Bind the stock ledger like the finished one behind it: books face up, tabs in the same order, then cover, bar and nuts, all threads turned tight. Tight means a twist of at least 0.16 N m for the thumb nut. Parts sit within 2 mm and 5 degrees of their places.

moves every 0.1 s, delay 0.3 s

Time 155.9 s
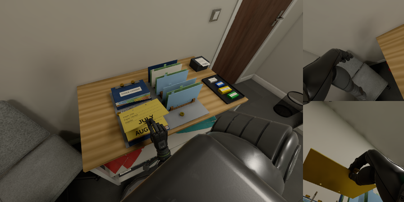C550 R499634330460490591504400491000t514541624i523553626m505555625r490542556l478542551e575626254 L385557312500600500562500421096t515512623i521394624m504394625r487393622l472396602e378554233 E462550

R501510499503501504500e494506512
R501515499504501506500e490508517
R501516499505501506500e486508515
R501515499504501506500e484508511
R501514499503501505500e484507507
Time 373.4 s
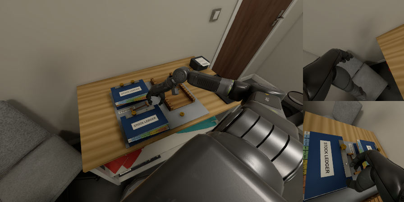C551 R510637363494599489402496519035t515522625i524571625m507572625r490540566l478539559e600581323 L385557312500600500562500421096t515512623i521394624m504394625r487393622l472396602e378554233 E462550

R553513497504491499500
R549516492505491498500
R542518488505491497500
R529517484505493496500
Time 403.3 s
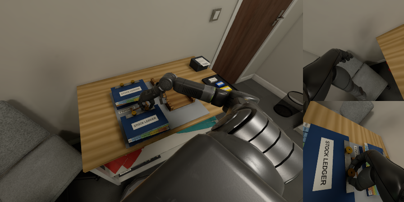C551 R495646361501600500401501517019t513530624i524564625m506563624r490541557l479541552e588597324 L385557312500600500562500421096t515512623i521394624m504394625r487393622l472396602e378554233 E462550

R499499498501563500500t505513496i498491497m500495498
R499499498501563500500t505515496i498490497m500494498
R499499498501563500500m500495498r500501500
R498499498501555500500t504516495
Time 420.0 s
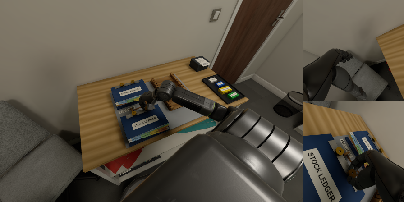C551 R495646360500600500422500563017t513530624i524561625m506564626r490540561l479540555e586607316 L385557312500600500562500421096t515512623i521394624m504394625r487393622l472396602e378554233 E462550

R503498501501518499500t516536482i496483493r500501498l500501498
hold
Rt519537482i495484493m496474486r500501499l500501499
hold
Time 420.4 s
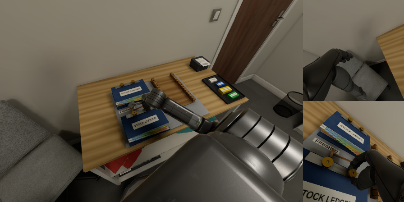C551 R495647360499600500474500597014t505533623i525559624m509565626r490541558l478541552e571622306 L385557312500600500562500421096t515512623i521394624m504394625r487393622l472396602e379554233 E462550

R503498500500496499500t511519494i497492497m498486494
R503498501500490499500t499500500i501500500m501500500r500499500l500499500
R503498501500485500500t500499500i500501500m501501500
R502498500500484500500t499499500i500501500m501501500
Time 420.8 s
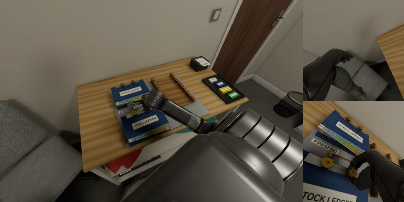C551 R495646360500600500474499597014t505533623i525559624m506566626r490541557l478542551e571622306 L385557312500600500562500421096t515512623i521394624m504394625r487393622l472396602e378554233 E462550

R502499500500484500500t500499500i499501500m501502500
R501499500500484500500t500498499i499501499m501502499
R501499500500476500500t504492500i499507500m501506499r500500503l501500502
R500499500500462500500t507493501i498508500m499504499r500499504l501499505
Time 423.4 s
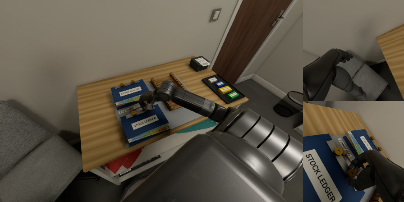C551 R495646361500600500420500560022t515528624i524564626m506565626r490540566l478539559e586607315 L385557312500600500562500421096t515512623i521394624m504394625r487393622l472396602e378554233 E462550

R500499499500504500500t504531487i497485494m499482492
R500499499500522500500t503529489i498486495m499484493r500500497l501500497
R500499499500543499500t503527490i498487496r500500497
R501499500501557499500t505530487i498486495m499482492r500500497l500500498
R502499500501557499500t509534484i497486494m499478490r500500497l500500498
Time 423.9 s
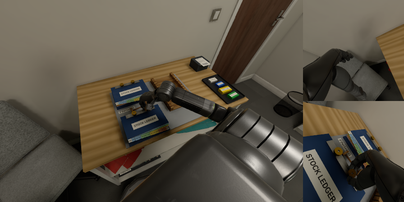C551 R495646360500600500421500561018t515530624i524562625m506564625r490540564l479539558e586608315 L385557312500600500562500421096t515512623i521394624m504394625r487393622l472396602e378554233 E462550

R502498500501538500500t513537482i496485493m499476488r500500497l500501498
R503498500500517500500t516535483m499475488l500501498
Rt519535483i496486494m498474487r500501497l500501498
R505498500500501499500t520535483l500501498
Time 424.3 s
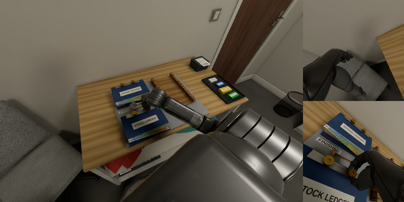C550 R495646360500600500481500598015t505533622i525559624m507566626r490540560l479540555e568624306 L385557312500600500562500421096t515512623i521394624m504394625r487393622l472396602e379554233 E462550

hold
R504498501500497499500t511519494i498492497m501486495
R504498501500491499500t499500500i499500500m499500500r500500501l500499501
R504498501500486499500t499499500i499501500m499501500
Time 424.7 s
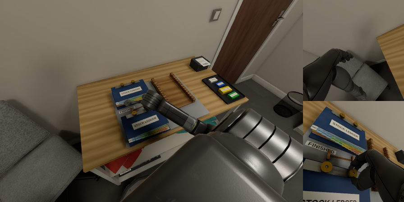C551 R494646360499600500488500599014t505534622i524559624m504566626r491541557l478541552e567624305 L385557312500600500562500421096t515512623i521394624m504394625r487393622l472396602e379554233 E462550

R504498501500484500500t500499500i499501500m499501500
R503499501500484500500t500498499i499501499m499501499
R503499501500484500500t500498499i499501499m499502499
R502499501500477500500t504493501i499506500m501505500r500500502l500500502
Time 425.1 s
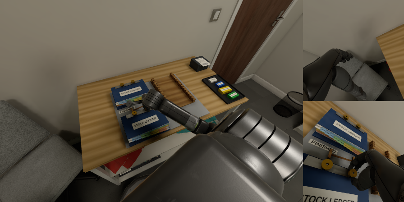C550 R495646360500600500478500597018t504532622i525561624m504568626r491541558l478540552e570622306 L385557312500600500562500421096t515512623i521394624m504394625r487393622l472396602e378554233 E462550

R502499500501465500500t507494502i499508501m502503500r500499504l500500503
R501499500501455500500t508496502i499508501m503500500l500499503
R501498499500451500500t506498502i500502501r500498503l500500502
R500498500500450501500t504499501r500500502l500500502
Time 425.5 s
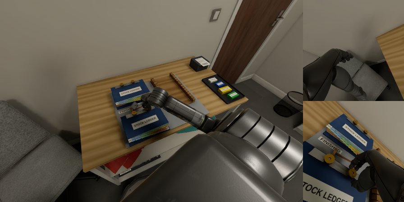C550 R495646360500600499456501590024t505528622i524565624m503570626r491541558l478540553e576618309 L385557312500600500562500421096t515512623i521394624m504394625r487393622l472396602e378554233 E462550

R500497500500450501500r499501504l501499503
R500497500500461502500l501499503
R500497500500479502500
R500498499500493501500
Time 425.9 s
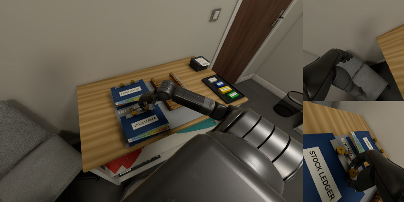C551 R495647360501600500412501547032t514523625i524571626m506571626r491539563l478540557e587604318 L385557312500600500562500421096t515512623i521394624m504394625r487393622l472396602e378554233 E462550

hold
hold
R501498500
R501498501t500503500i500497500m500497500
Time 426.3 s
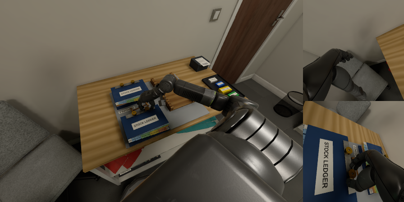C551 R495646360500600500401500513032t515523625i524570626m506570626r490540566l479539559e587598323 L385557312500600500562500421096t515512623i521394624m504394625r487393622l472396602e378554233 E462550

Rt500506500i500494500m500494500
R500499500500499500500i500494500
Rt500505500i500494500m500494500
Rt500501500i500499500m500499500
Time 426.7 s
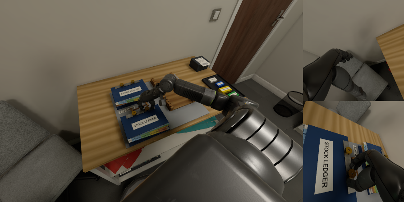C551 R495646361500600500401500513028t515525625i524568626m506569626r490540566l479539560e587598323 L385557312500600500562500421096t515512623i521394624m504394625r487393622l472396602e378554233 E462550

Rt502516495i499493497m500492496r500500499l500500499
Rt503531488i497485495m499485493r500500497l500500497
Rt505540480i497480492m499480490l501500497
R500498499500504500500r500500497l501501497
R500498498500520500500t505539481i496480492m500480490r500500497l501501498e500517484
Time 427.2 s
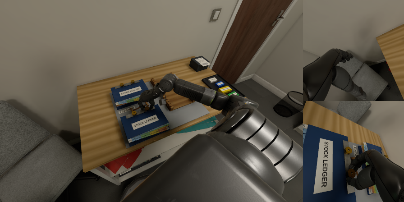C551 R495646361500600500401500512019t515529624i524563625m506565625r490540565l479539559e587598324 L385557312500600500562500421096t515512623i521394624m504394625r487393622l472396602e378554233 E462550

R500499498500539500500l501501498e496530472
R500499498501551500500r500500497l500500498
R501498500501554500500
R501498502501539500500t515538481m498477489r500501497l500500498
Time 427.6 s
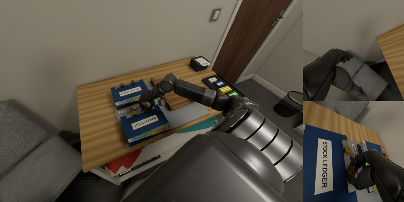C551 R495646361500600500402500522017t514531624i525563625m506564625r490540562l479540556e587600322 L385557312500600500562500421096t515512623i521394624m504394625r487393622l472396602e378554233 E462550

hold
Rt520537482m495477489r500501498l500501498
R502498500500501499500t521537481r500501498
Rt522538481i497481492l500501499
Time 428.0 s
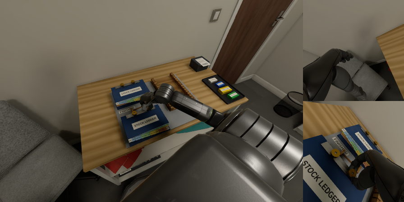C550 R495647361499600500436499577015t504533622i523561625m511565625r490541558l478540553e582614310 L385557312500600500562500421096t515512623i521394624m504394625r487393622l472396602e378554233 E462550

Ri497478490m503486493r500501499
R500497499500497500500t512522493i498487496m503493497
R500497498500491500500t500502500i499498500m500501500r500500501
R499498497500486500500t498499500i499500500m499501500
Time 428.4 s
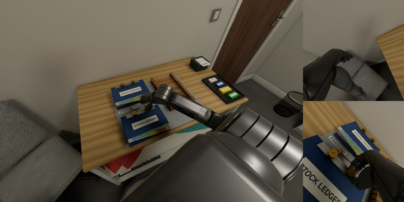C551 R495647361500600500437500578012t507534623i524563625m501558623r490542556l478541551e581614310 L385557312500600500562500421096t515512623i521394624m504394625r487393622l472396602e378554233 E462550

R499498498500484499500t498499499i499500499m499502499
R499498498500484500500t499498499i499501499
R500498498500485500500t499498500i499502500m499502500
R500496498500486500500t503491501i499507500m500509501r500499502l501498502
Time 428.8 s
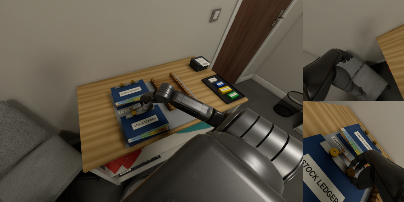C551 R495646361500600500429500571016t507532623i525565626m502560624r490542557l478541551e583612312 L385557312500600500562500421096t515512623i521394624m504394625r487393622l472396602e378554233 E462550

R500493498500489500500t506491501m502513501l501498503
R500489499500492500500t507494501i500504500m504510501r500499506l500499505
R500484499500494500500t505498501m503502501l500499504
R501479500500495500500m502498501r500500503
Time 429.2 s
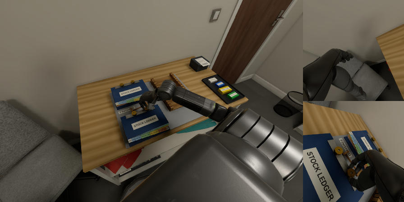C551 R495646361500600500416500554024t506528623i524569626m502565624r490541558l478541552e586607316 L385557312500600500562500421096t515512623i521394624m504394625r487393622l472396602e378554233 E462550

R501473500500496500500t502500500m501498500r500500502l500500502
R505467503500497500500i500499500r500500502
R511461507500497500500l501500502
R520459514500496500500r500500502e513476509
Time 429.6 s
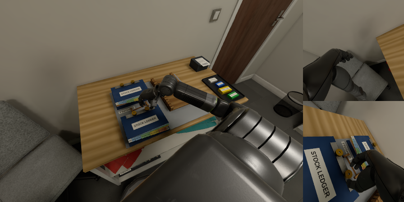C551 R495640361500600500411500546036t513522624i524573626m505573625r490540563l478539557e587603319 L385557312500600500562500421096t515512623i521394624m504394625r487393622l472396602e378554233 E462550

R529465520500495500500
R535474524500496500500l500500501
R537483526500497500500
R533491523500497500500
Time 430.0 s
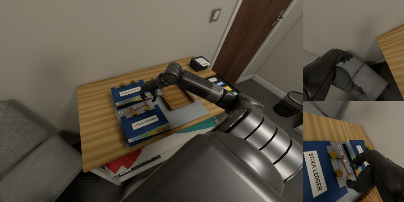C551 R501625365500600500409500541035t515522624i524572625m506572625r490540566l479539559e592593323 L385557312500600500562500421096t515512623i521394624m504394625r487393622l472396602e378554233 E462550

R526496518
R517499511500499500500
R508499505
hold
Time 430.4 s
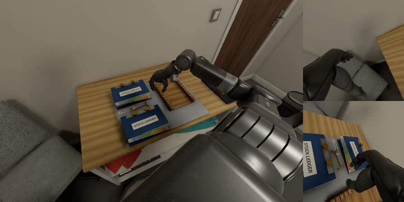C551 R513619374500600500407500537035t515522624i524572625m506572625r490540566l479539560e598586323 L385557312500600500562500421096t515512623i521394624m504394625r487393622l472396602e378555233 E462550

hold
hold
hold
hold
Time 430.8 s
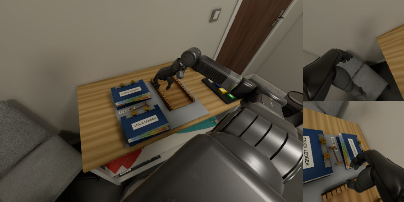C551 R517619377500600500407500536035t515522624i524572625m506572625r490540566l479539560e599585322 L385557312500600500562500421096t515512623i521394624m504394625r487393622l472396602e378555233 E462550

hold
hold
hold
hold
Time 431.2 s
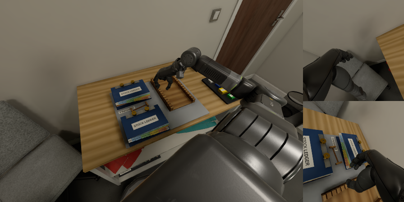C551 R517619377500600500407500536035t515522624i524572625m506572625r490540566l479539560e599585322 L385557312500600500562500421096t515512623i521394624m504394625r487393622l472396602e378555233 E462550

hold
hold
hold
hold
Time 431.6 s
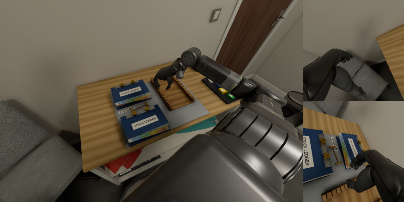C551 R517619377500600500407500536035t515522624i524572625m506572625r490540566l479539560e599585322 L385557312500600500562500421096t515512623i521394624m504394625r487393622l472396602e378555233 E462550

done
